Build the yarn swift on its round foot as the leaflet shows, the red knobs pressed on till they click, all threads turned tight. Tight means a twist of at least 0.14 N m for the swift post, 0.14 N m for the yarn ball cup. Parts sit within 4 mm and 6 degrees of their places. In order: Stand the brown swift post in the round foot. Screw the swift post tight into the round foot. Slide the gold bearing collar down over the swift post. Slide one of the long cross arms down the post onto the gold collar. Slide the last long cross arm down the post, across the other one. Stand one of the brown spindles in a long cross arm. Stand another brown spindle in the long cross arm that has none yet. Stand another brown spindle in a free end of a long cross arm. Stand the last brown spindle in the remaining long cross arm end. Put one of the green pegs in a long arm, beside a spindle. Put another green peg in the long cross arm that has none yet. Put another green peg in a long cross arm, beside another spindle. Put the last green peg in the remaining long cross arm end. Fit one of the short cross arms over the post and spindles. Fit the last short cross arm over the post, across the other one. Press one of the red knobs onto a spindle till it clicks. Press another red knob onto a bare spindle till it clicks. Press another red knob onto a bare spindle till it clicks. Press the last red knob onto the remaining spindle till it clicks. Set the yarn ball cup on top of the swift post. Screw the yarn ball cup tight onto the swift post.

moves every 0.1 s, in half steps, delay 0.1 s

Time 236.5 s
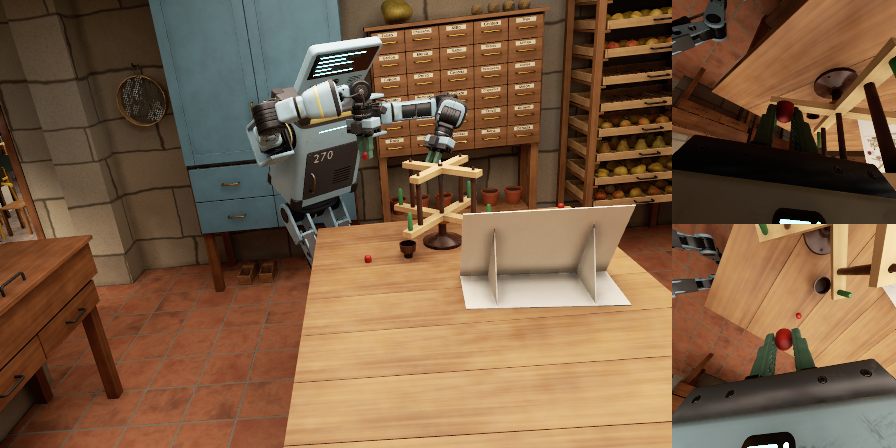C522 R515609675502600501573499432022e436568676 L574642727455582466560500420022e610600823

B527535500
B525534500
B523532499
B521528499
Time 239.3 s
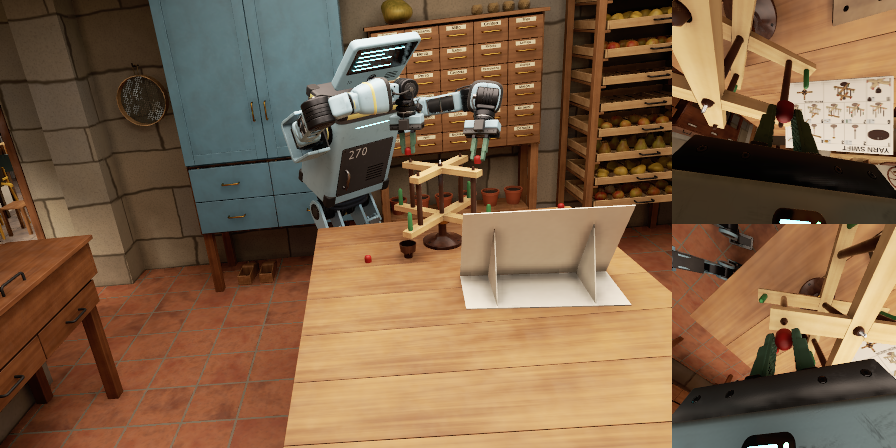C522 R550615696500600500592500461022e477569675 L600619664473583451587499450022e626586769

L468472444498482503500
L486486471497490501500
L496496492
L500498500
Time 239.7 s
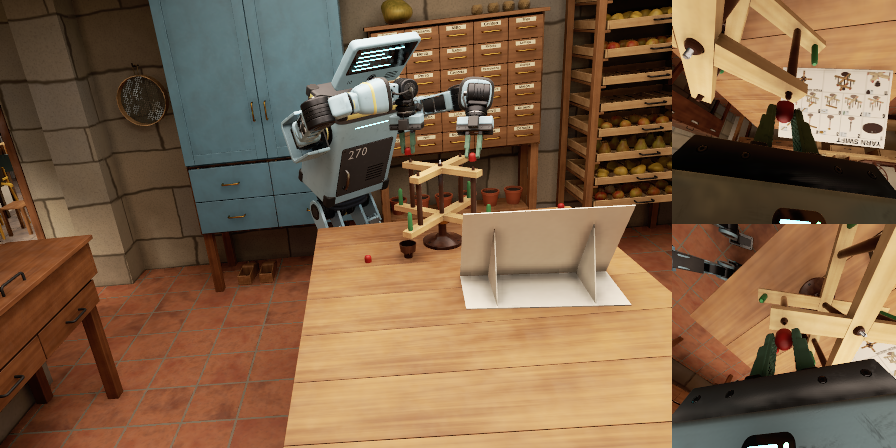C522 R550615696500600500592500460022e477569675 L594614654478582447592500461022e614582759

hold
R500502500 L499502497
R505512506502500497500 L498510489503500499500
R510524514503498495500 L498520482
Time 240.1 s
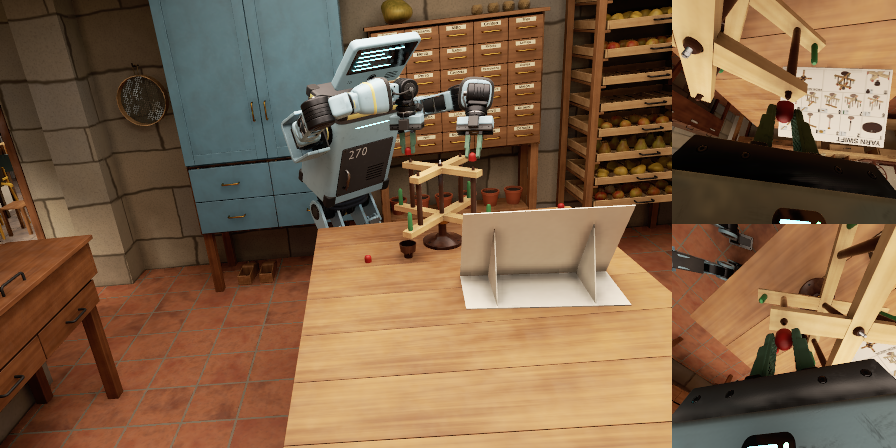C522 R550615696500600500592500460022e477569675 L595614653478582447592500461022e614582759

R508524510 L500520486
R505518503501500498500 L502516494
R502514501 L500512500
R500514500 L499514502
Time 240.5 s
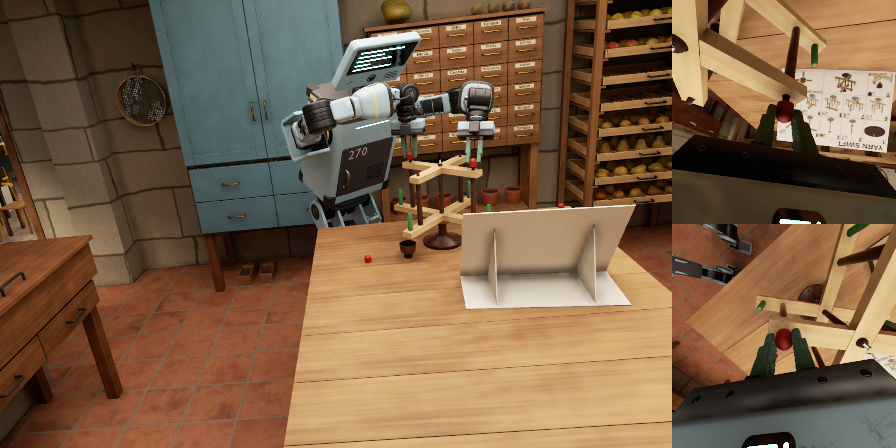C522 R552619698503600502592498461022e477572674 L594618651478582448592500461022e611584756

R498512499 L500512500
R498512499 L501512498
R500514500 L500514500
R500516500e498502499 L500518500
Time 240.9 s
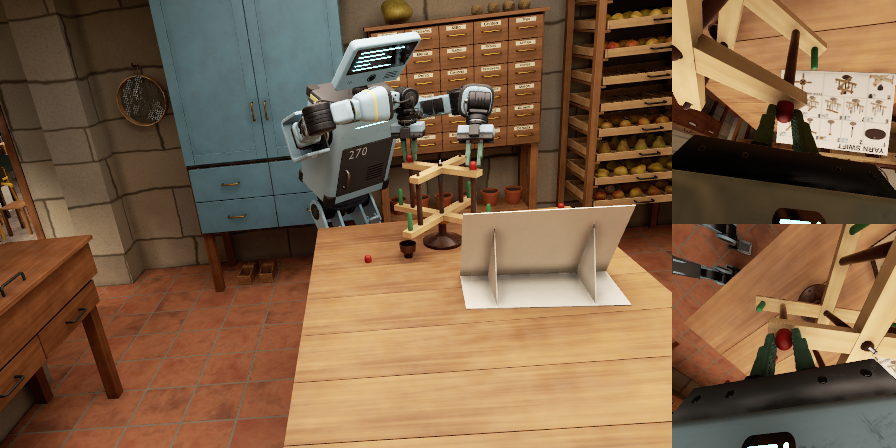C522 R551622698503600502592498461022e477573673 L594621651478582448592500461022e612585756

R500522500e503504499 L502522501
R501526498e501506498 L503528499
R501526496e504510498
R501522496
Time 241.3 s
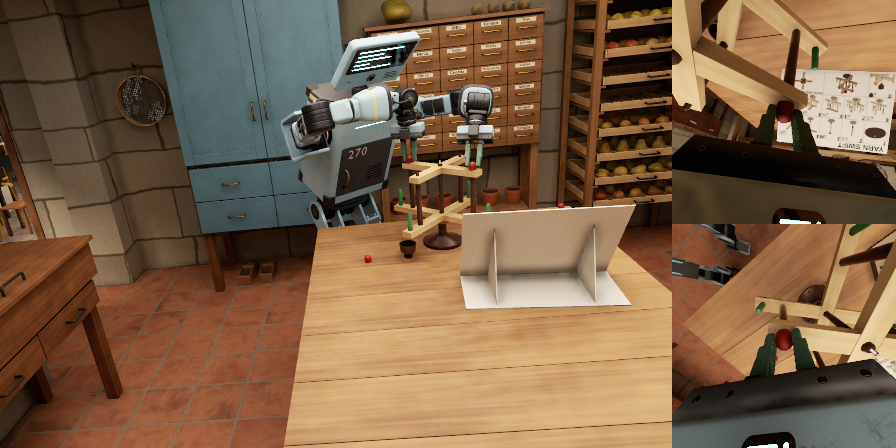C522 R551622698504600501592497461023e477573673 L594621651477581446592500461022e613586757

R501516496 L502520497
R501506496 L502510497
R499500497 L502502497
R499494497 L501494498
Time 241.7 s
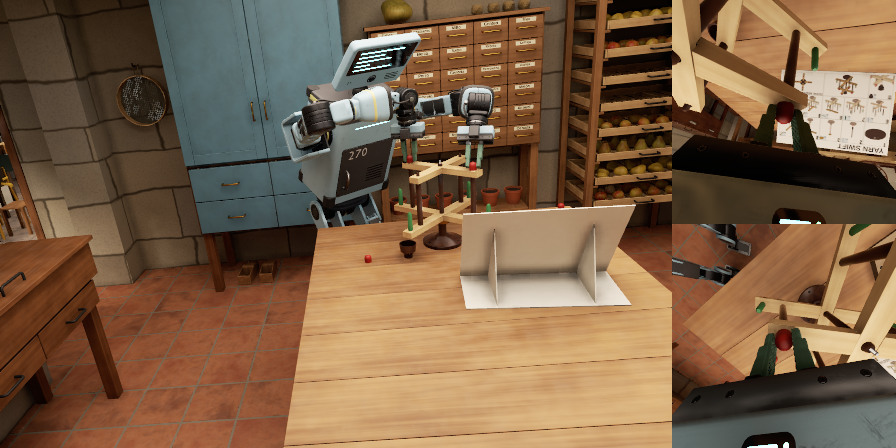C522 R551622698503600502592498461022e477573673 L594621651477582447592500461022e613587757

R500492500 L500490500
R501490503 L500488500
L500492500
R500498500
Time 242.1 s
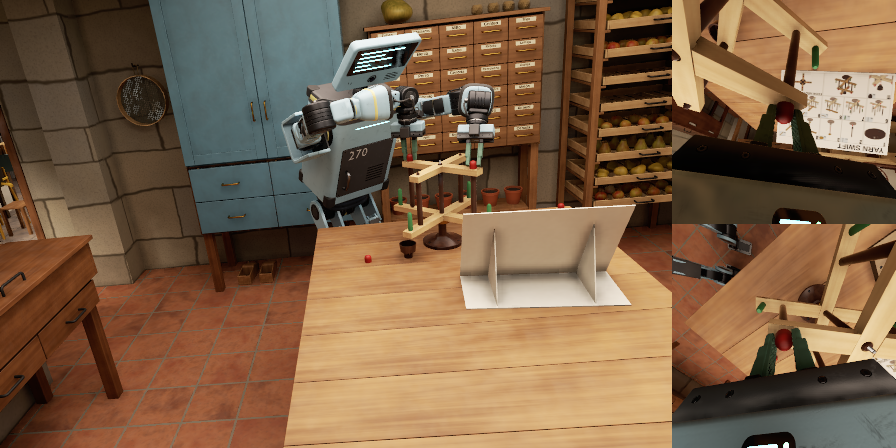C522 R551621698503600502592498461022e477572674 L594620651478582448592500461022e612586756

hold
hold
R500506500 L499506502
R500512500 L500512500
L500512500
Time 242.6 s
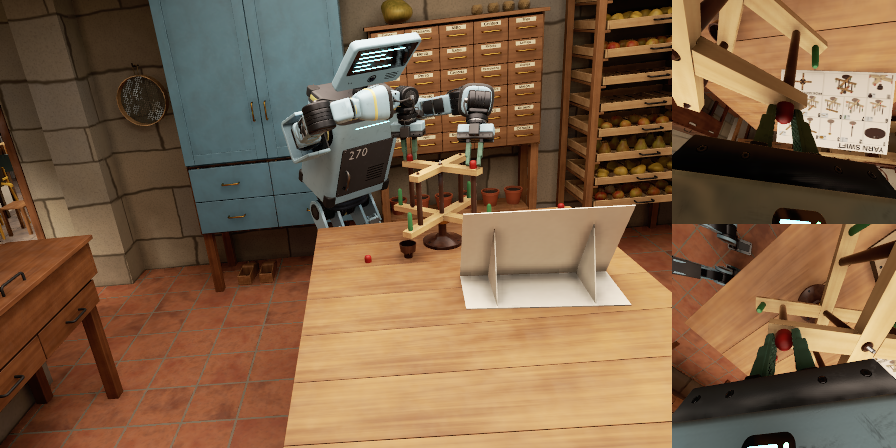C522 R551621698503600502592498461022e477572674 L594620651478582448592500461022e612586756

R500502500502500501518 L500504500500500500518
hold
R500502500500500500500
hold
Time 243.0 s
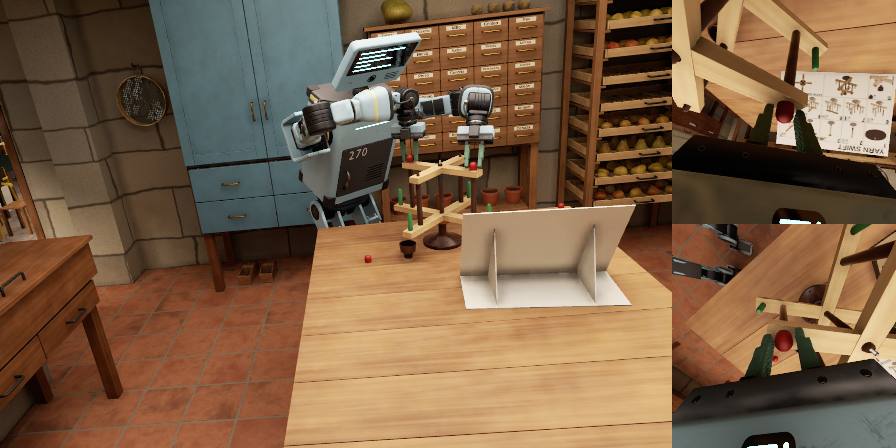C522 R551622698502600502592499461038e477573673 L594621651478582448592500461036e612586756

R498498499 L500498500
R500484500 L500476500
R500466500 L505456503502498501508
R499458502 L525462520504492501500
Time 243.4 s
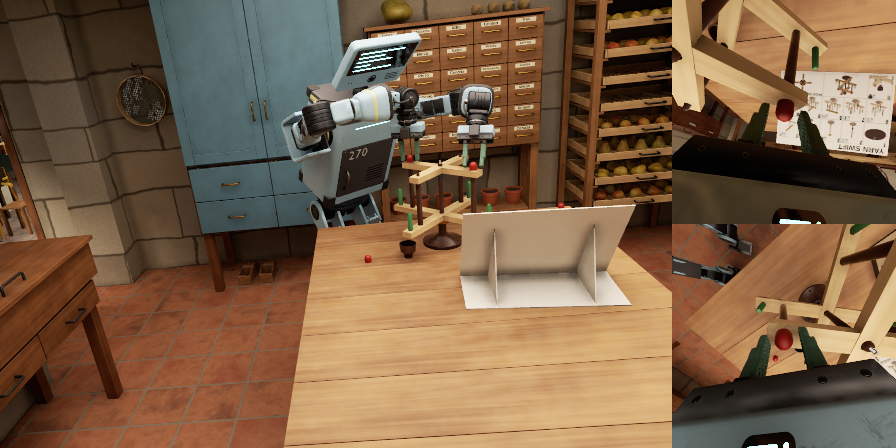C522 R551621698502600502592499461040e477572673 L594619651478582448592500461040e612585756

R499462502 L549486538509484501500
R502478501 L574522551507480500500e554494549
L590550557504480501500
L595566560503480499500
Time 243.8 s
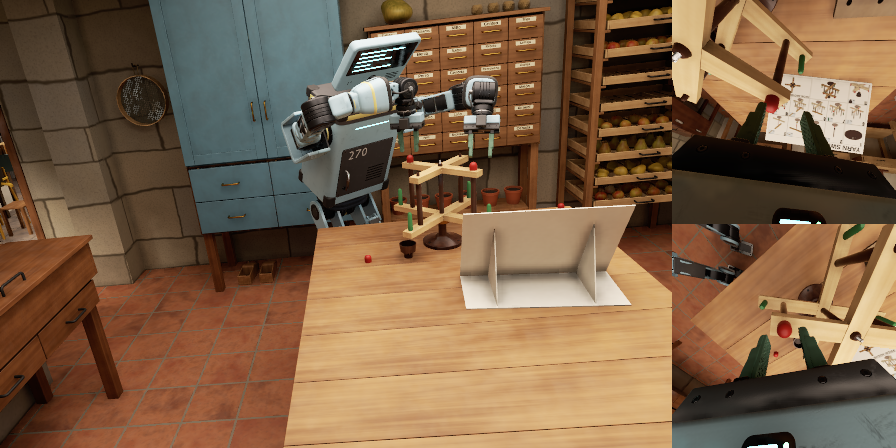C522 R551614698503600502592498461040e477569675 L604616658483585450595502470048e618582762

L592568561500480500500
L592566561500480500500
L594566562500482500500
L594568562498482499500
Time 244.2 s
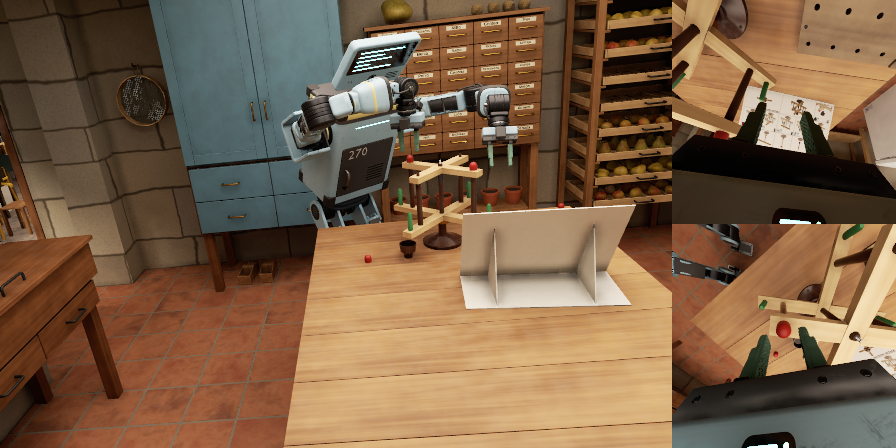C522 R551614698502600502592498461040e477569675 L625630671491585448599502485048e632588777

L592568563498480499500
L594566564498480499500e530522562
L592564563498480499500
L592564563498480499500
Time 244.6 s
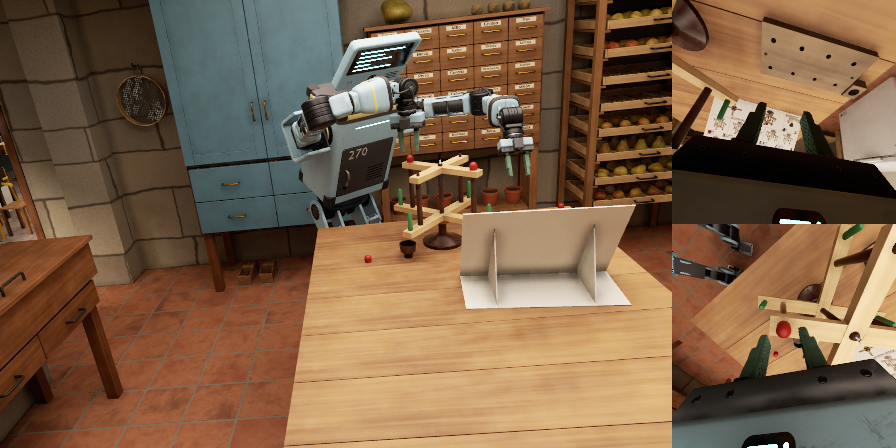C522 R551614698502600502592498461040e477569675 L645645685499584446600501500048e640594791

R500498500 L594562564498480499500
L596562566498478499500
L593560566497478501500
L593562566496480499500
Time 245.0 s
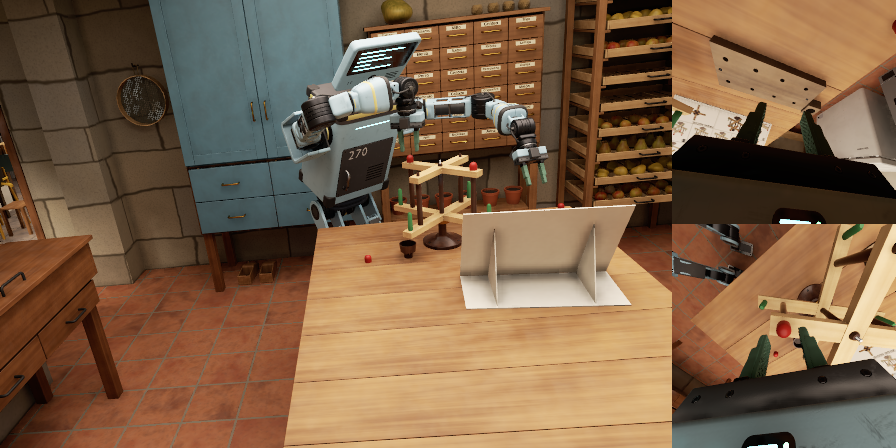C522 R551613698503600502592498461040e477569675 L666659699508583445599501515048e644600803

L593560566497480498500
L592558563498480499500
L586554559498482499500e500522510
L569548547501486498500
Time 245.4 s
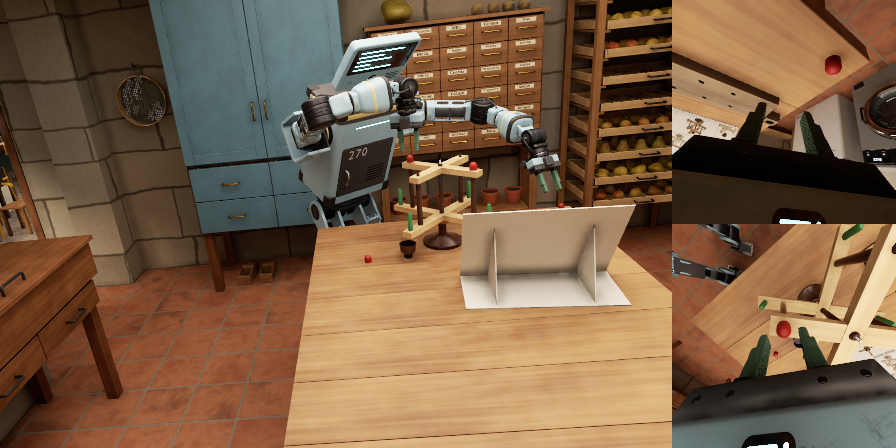C522 R551613698503600502592498461040e477569675 L686672713516582445595501530048e645608811

L550532534501490498500
L525518517
hold
L500500500
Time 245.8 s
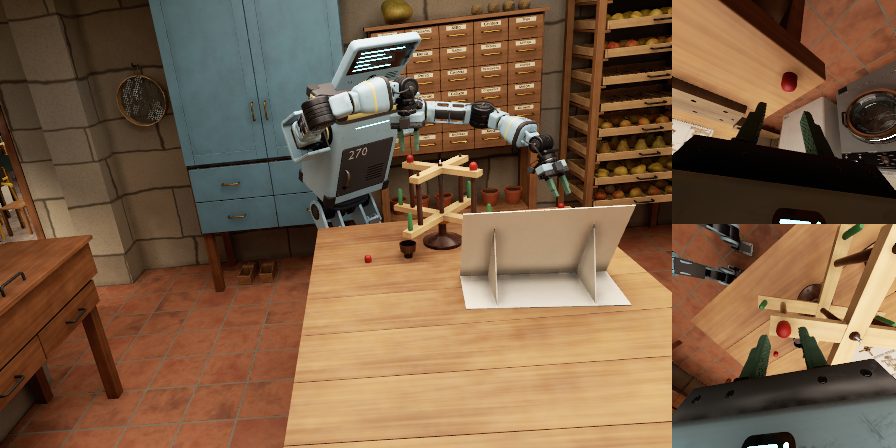C522 R551614698502600502592499461040e477569675 L697679721521582447593500537048e644611811

hold
L500504500
L497524501
L494544501
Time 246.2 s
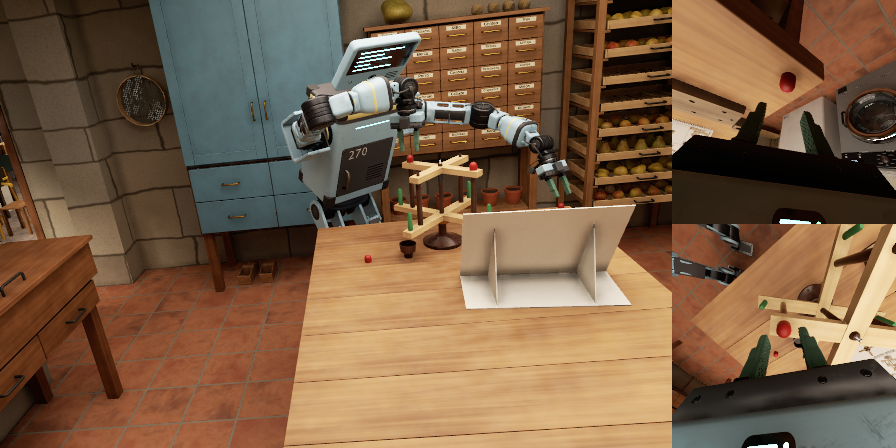C522 R551613698502600502592498461040e477569675 L698680721521582447593500537048e644611811

L497554501
L500550500498500499460
L500532500498500499460
L500510500500500500460
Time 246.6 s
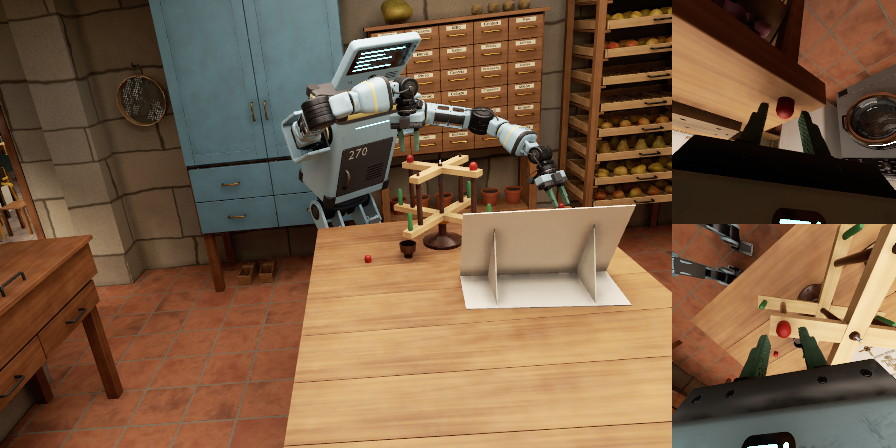C522 R551614698502600502592499461040e477569675 L697691721521582447593500537036e643617808

L500498500500498500471
hold
L500500500500500500500
R498502496500500500506 L500500500
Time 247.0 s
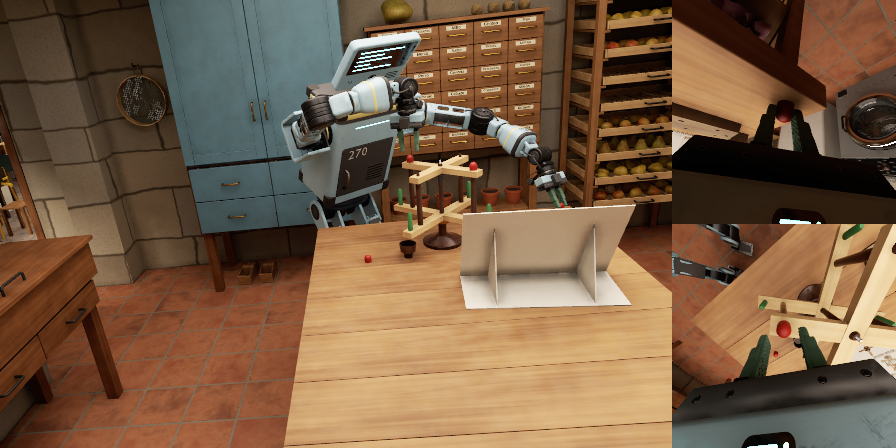C522 R551613698502600502592498461040e477569675 L697691721522582447593500538023e643617808

R484512481500506500500 L500490500
R467524463500514500500 L500478500
R448540445500520500500 L498474499
R433558432500524500500e420532479 L498476499
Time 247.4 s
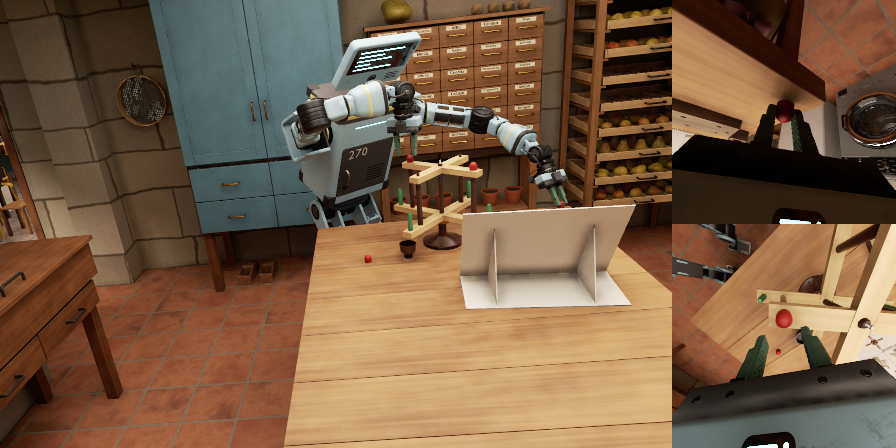C522 R547617692503600502589498455046e473571673 L697688721521582447593500538022e643616809

R428574429500524500500e416540481 L500486500
R428582431499522502500e423544486 L500496500
R431590434499520502500e431548491
R434592438499518502500e433548495
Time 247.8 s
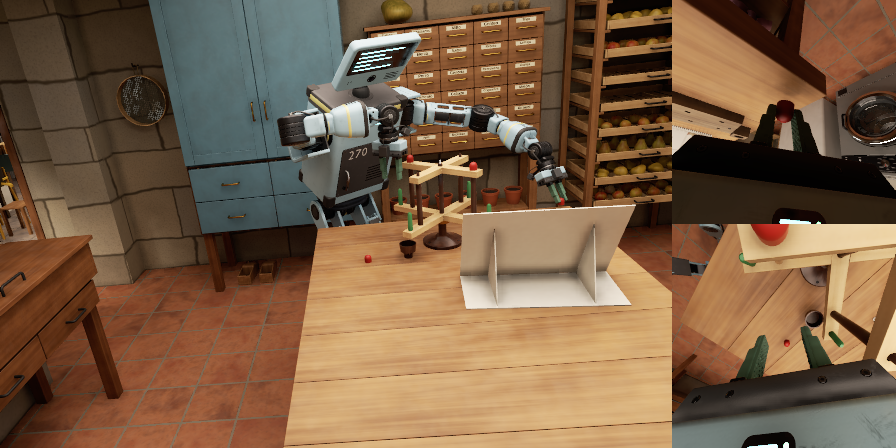C522 R531634677502600501580499440046e456579669 L697686721521582447593500538022e644614810

R435594439499516502500e438550499
R435598439499516502500e446548502
R437598440499516502500e453542504
R441596440499516502500 L502498501
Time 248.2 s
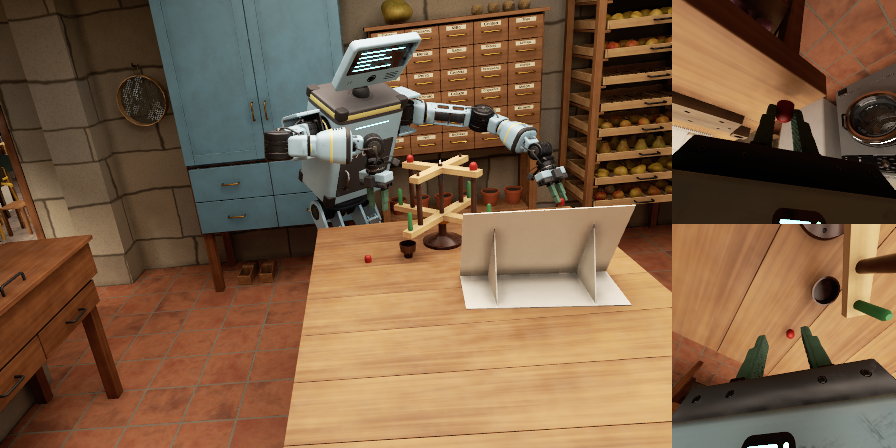C522 R517655664501600501571499430046e442590669 L697686721521582447593500538022e644614810

R444596440499516502500
R446596444501514503500
R458576455499512502500
R471554468497508501500
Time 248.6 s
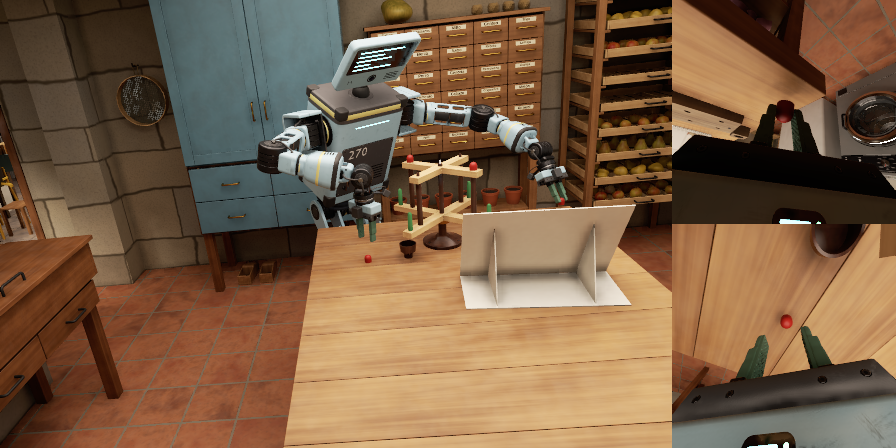C522 R506675651500600501563501422046e435599670 L697686721521582447593500538022e644614810

R486526485498504499500
R495508497500502500500
R500500500
hold
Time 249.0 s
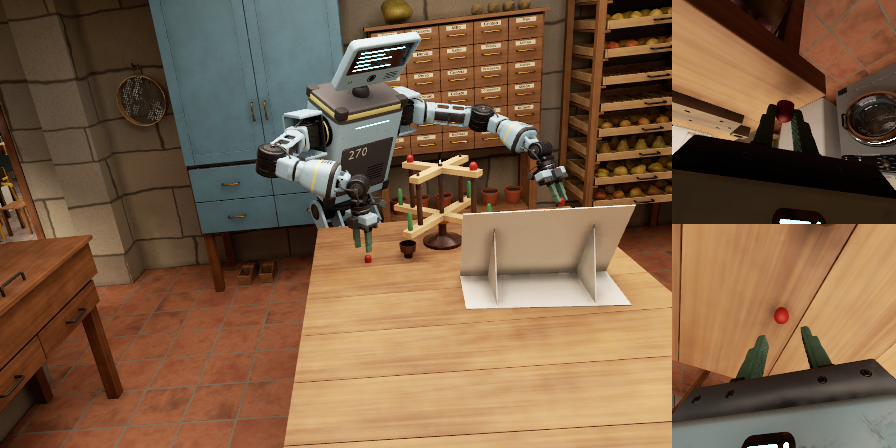C522 R503681648500600500560500420046e433602670 L697686721521582447593500538022e644614810

R502502501
R508510506
R514522512501500498500
R514534512499500497500e512508496
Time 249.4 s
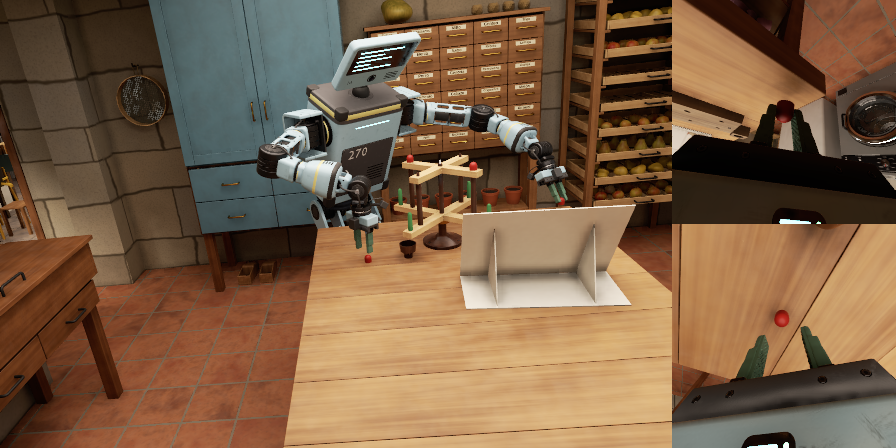C522 R504682649500600500560500420046e434603670 L697686721521582447593500538022e644614810

R510542510e515510496
R507540505
R502534501501500498460
R500520500501500498460
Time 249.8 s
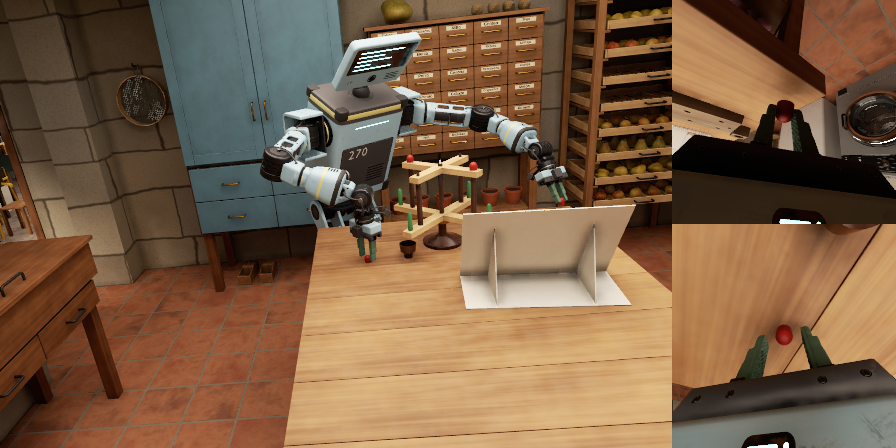C522 R506691651501600500560500420046e437605669 L697686721521582447593500538022e644614810

R500506500500500500460
R500500500500500500468
hold
hold
R500496500 L496498499
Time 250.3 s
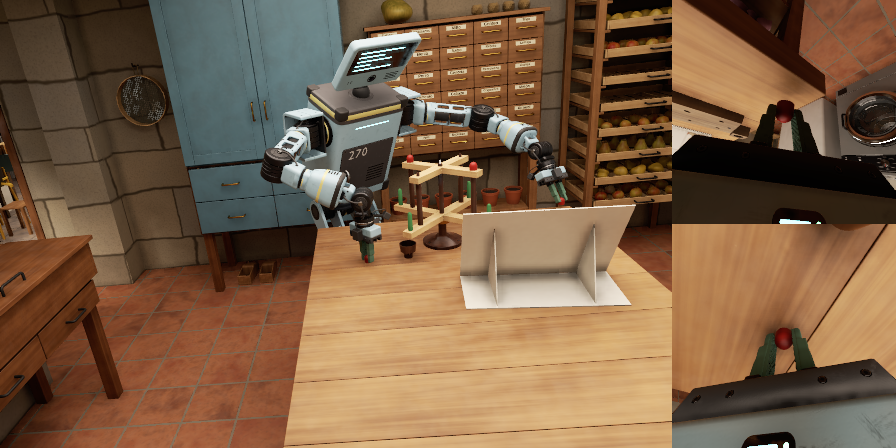C522 R506692651501600501560500420023e437607669 L697686721521582447593500538022e644614810

R500478500 L478484493502506501500
R503454499 L459466486502514504500
R513422502499498497500 L433448481504522505500
R525398503501494496500e494458501 L412434476505528506500
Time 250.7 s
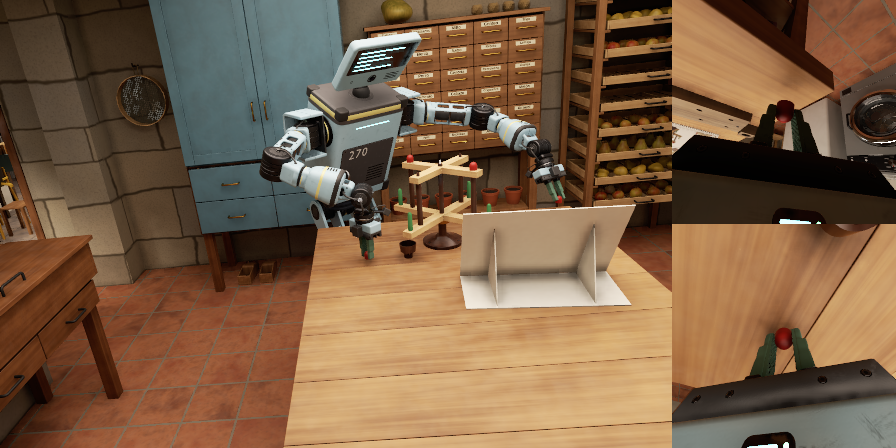C522 R506687651502600501560500420023e436605669 L692682719518583447594501533022e644612811

R530384501501492496500e506452499 L400426473504532505500
R536382500501494498500e517454497 L398426472503532507500
R546384497501496498500e531458494 L396426472501532506500
R554386491501496498500e543454493 L394422471501532503500e501466498
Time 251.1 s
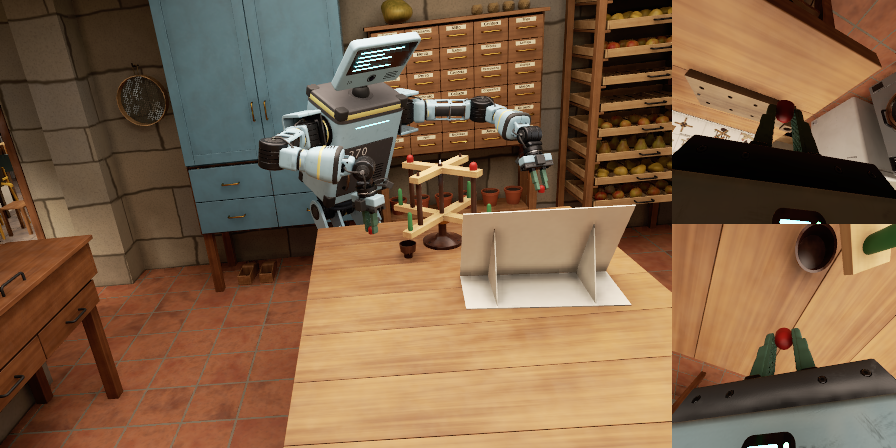C522 R512663651504600501564498423023e437595669 L672667714503584446599504512022e645605815

R558390489e557454495 L396422472499532502500e500466493
R564392488502500501500e568452496 L396420472499532502500e498470489
R571398493501504503500 L394422474497532501500e497472486
R575402496499506504500 L393422475498532499500e496470478
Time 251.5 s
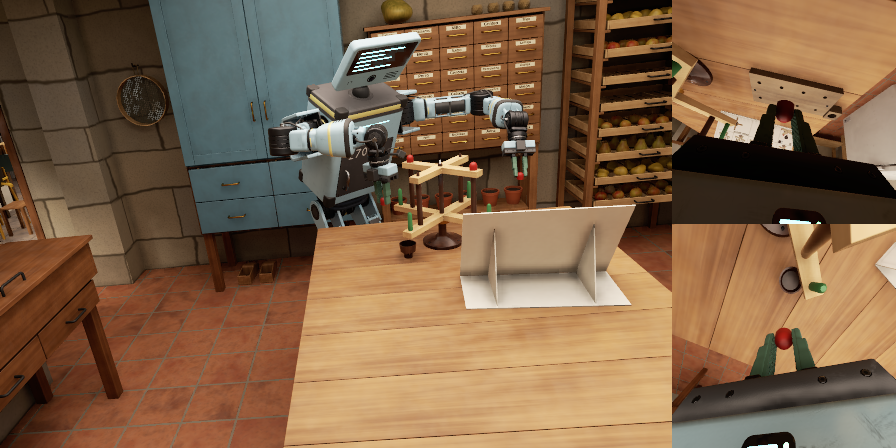C522 R525639649505600502565498424023e448585668 L649650708490584447599505488022e645598814

R581412505497506505500 L397422478497530498500e495470472
R581426512497506505500 L397422478497530498500e493468468
R569444516498506503500 L395426479497530501500
R551460513499504502500 L394424478496532499500
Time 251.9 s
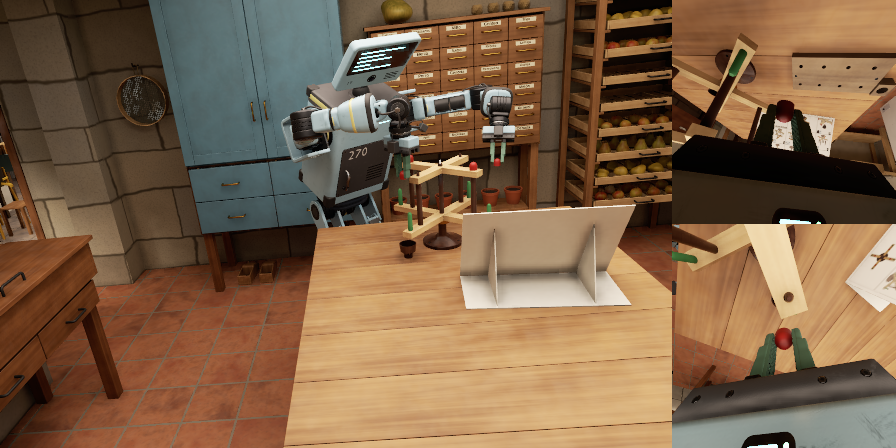C522 R542620650501600501562500422023e469576671 L626633703479583449594502466022e644591808

R526484508 L391434479497532498500
R508494503 L394438481498530499500
L414452484497524501500
L440468488497516501500e488482472
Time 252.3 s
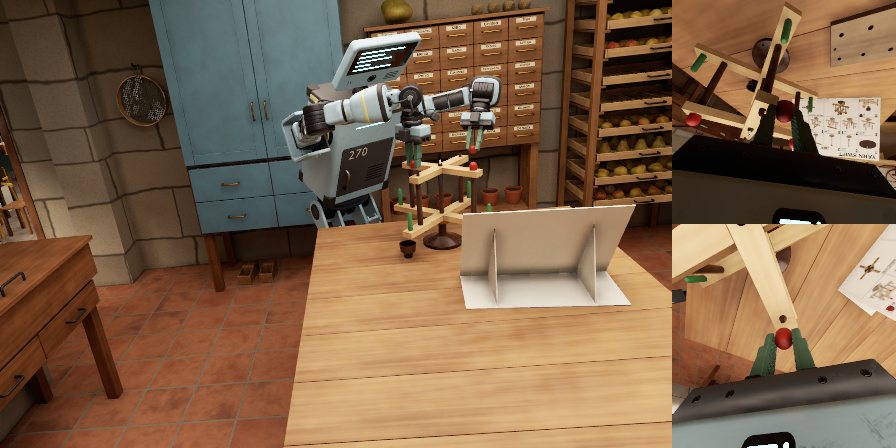C522 R549615652500600501561501420023e477573673 L603618699469583453583501445022e641585798

L470486494499508502500e491484484
L489494498e496492495
Le500500500
hold
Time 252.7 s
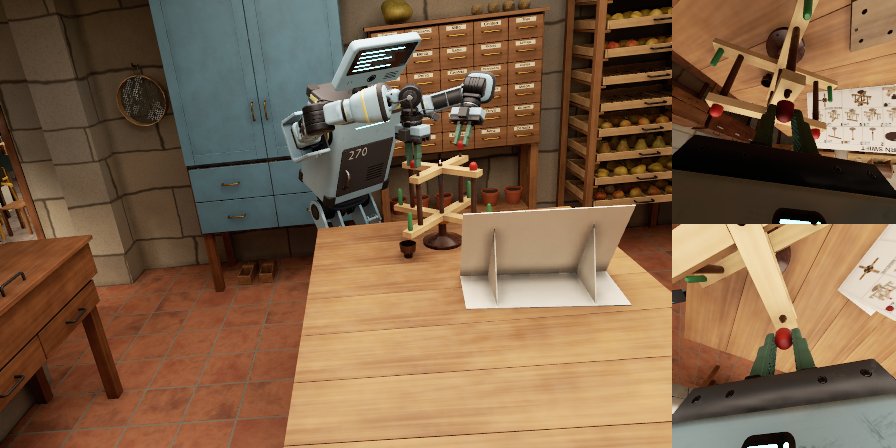C522 R549615652500600500561500421023e476573673 L595613697465582455579500439022e639582794

hold
hold
hold
R498498499
hold
